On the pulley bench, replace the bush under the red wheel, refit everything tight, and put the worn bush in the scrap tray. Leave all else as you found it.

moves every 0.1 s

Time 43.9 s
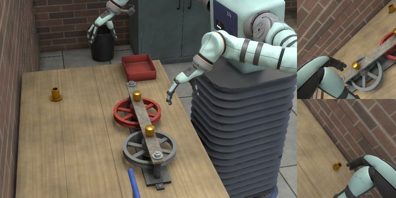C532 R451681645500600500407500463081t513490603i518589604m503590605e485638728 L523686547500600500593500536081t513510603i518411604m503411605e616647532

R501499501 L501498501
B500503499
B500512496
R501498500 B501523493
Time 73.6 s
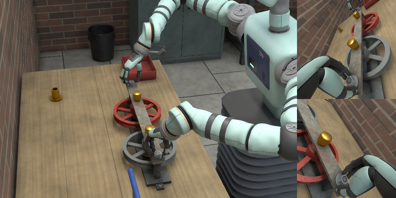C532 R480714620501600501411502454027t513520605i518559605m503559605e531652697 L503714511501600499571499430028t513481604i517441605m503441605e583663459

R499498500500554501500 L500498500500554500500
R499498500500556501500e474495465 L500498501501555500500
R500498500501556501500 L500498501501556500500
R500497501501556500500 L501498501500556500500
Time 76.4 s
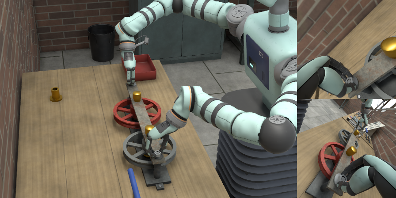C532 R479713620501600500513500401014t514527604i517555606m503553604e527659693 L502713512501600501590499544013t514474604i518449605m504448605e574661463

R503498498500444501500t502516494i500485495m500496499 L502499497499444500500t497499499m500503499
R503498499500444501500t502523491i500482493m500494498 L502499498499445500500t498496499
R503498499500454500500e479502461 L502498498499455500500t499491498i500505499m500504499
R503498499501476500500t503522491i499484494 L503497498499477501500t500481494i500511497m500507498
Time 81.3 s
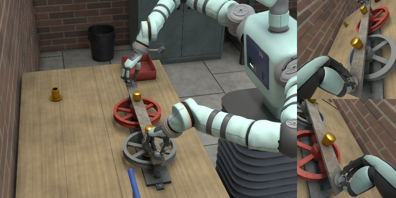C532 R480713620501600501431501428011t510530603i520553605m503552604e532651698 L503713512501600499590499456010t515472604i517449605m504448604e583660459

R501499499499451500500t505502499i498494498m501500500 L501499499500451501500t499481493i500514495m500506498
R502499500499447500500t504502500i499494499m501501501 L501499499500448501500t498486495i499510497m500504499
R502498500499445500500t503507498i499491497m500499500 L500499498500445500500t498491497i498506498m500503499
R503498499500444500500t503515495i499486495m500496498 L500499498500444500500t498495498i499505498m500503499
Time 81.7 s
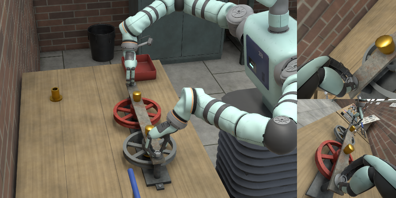C532 R479713620500600500501500400014t512527604i518554605m504553605e528659694 L503713512501600500595499532012t514472604i518449605m503447605e575660463

R503499499500444500500t504526488i499479491m500491496 L501499498500444500500t498496499i499504499m500502500
R503498499500445500500t505528487i499478491 L502499498499444500500m500502499
R503498500500453500500t506529485i499478490m501491496 L502498499499453500500t499491498i499506499m500504499
R503498500501474501500t507529486i498480491m501493497 L503498499499475501500t500484495i499510497m500506498
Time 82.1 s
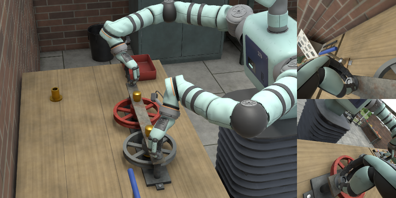C532 R479713620501600498572498431010t509528603i521550605m503551604e518664679 L502713512500600500544500590013t513474604i518450605m503448605e558655475

Rt508525489i496484493m501494498 L504498499499492501500i500509497
Rt509519493i495487495m500496499 Lt500487496i500507497m501504498
Rt510514495i493495498m500497499 Lt499491498i500505499m501503499
Rt506508498i497497499m500498499 L503498499501501500500t499495499i499503499m500502499
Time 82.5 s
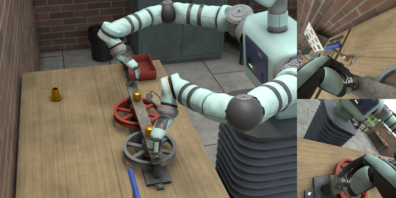C532 R479713621500600499577499436011t510528604i520549604m503553605e517664678 L502713512500600499537501593012t513473604i519449605m504448605e557653476

R503498498501502500500t499502499i501497499m501499499 L503499499501502500500t500499500i499501500m499501500
R503498499501503500500t497500500i503497499m501500500 L502499499500503500500t500501500i499500500m499500500
R502498499501505500500t497500500i503498499m501501500 L502499499500505500500t499502500i500499500m500499500
R502499499501510500500t498500499i502500499m500502499 L503499500501510500500i500499500m500498500
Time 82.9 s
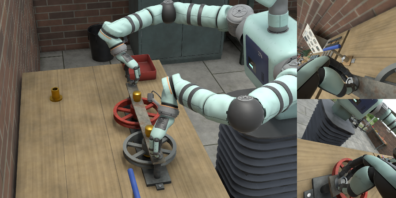C532 R480713620500600499574499433014t509525604i523548604m503554605e517664678 L502713512500600499541501591015t514475605i518448606m503447605e558654476

R502499499500519500500t499500499i502502499m500502499 L502499500501519500500t499502499i500498499m500497499
R502498500500529500500t501495500i500508501m500507500e512496521 L502499499501530500500t499506500i500493499m500494500
R501498500501542500500t504494500i497509502m500505501 L502499500501542500500t499506500i499493499
R501499500501552500500t505494501i497508502m500502501 L502498500500552501500
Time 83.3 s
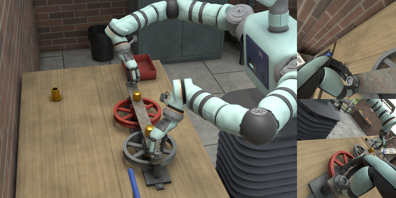C532 R480713620501600501538500408023t510521604i523554604m503559604e523662688 L503713512501600500576499565025t513480604i518442605m503442605e567660468

R501499500500555501500t503498501i496505501m500500501 L501498499500556501500t500501500i500498500
R501498500500555501500i497503500 L500498499501555501500t500499500
R501498500500553501500t500501500i497501500 L500498499501553501500i500501500
R501499499499550501500i498501500 L500498499501552501500
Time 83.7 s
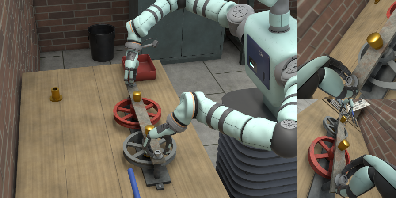C532 R480713620501600502458502409028t512519605i519559605m503559605e532655698 L503713512502600499599498490028t513481605i518440605m503441605e581662460

R501499499499548500500 L499497499501550501500
R501498500499548500500e494493492 L499497499501548502500
R500498500500551501500 L499497500501550501500
R499498500500554501500 L500498500501554500500
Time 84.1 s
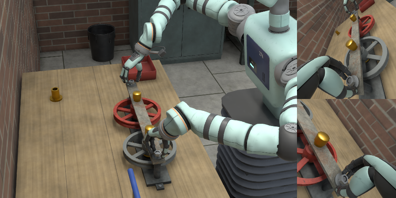C532 R480713620501600500408501461028t512519604i518559605m503559605e530651696 L503713511501600499565499424027t513481605i518441605m503441605e581664460

R499498500500556501500 L500498501501555500500
R500498500501556501500 L501498501501555501500
R500498500501556500500e474487453 L502498501500556500500e459503526
R501498501501554500500 L501498501499555500500
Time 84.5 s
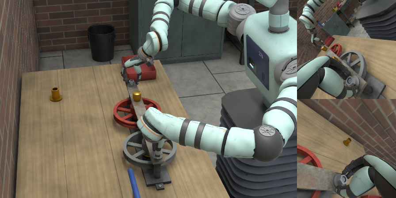C532 R480713620501600499409501542028t512519604i518559605m503559605e519649680 L503713511500600500487500401027t513481605i518441605m503441605e567669469

R502497501502537500500 L501497501499537500500
R502498501501515500500 L501497502499514500500
R502498501 L502497502
hold
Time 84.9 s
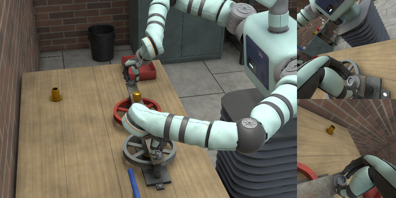C532 R480713620500600499428500570028t512519604i518559605m503559605e516645672 L502713511500600500456500410027t513480605i518441605m503441605e560669474

Rt500502500i500499500m500498500 Lt500498500m501502500
R500499500501499500500t500505500i500495500m500495500 L501500500500499500500t500495500i500504500m501505500
R500499500500498500500m500495500 L501500500500498500500t500495500
R501499500500496500500t500505500i500495500m500495500 L501498500500496500500t500495500m500505500
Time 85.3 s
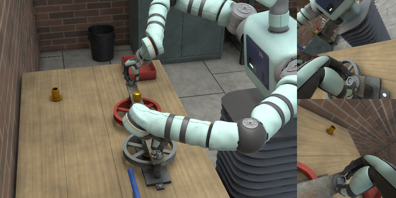C532 R479713620500600500427500569021t513523604i518556605m503555605e516645672 L502713511500600500457500410021t513477605i518443605m504444605e560669474

R502498501500494500500t500502500i500499500m500499500 L501498501500494500500i500504500
R502498501500487500500t502517495i499489497m500494498 L502498501500487500500t500496499i500502500
R502498501500477500500t504532485i499479491m500489495 L501498500500477500500t502482494i500511497m500505498
R501499501500464500500t506539476i499472486m501486493 L501498500500464500500t502478492i499513496m500506497
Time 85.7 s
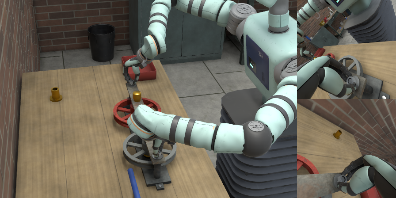C532 R480713620500600500414500552012t513528604i518554605m503550604e518647677 L502713511500600500477500403015t513474604i518445605m504447605e564669470

R501499501499452500500t505534480i499474487m501490495 L501498500500452501500t503478491i499514495m500508496
R501498501499446500500t505531484i498477490m501491497 L501498500500446501500t504477490i499515494
R501498500500445500500t504525488i499480492m500492497 L501498500500445500500t506475489i499517493m500508497
R501499500500445500500t504519492i499483494m500494498 L501498500500446500500t506474488i499518493
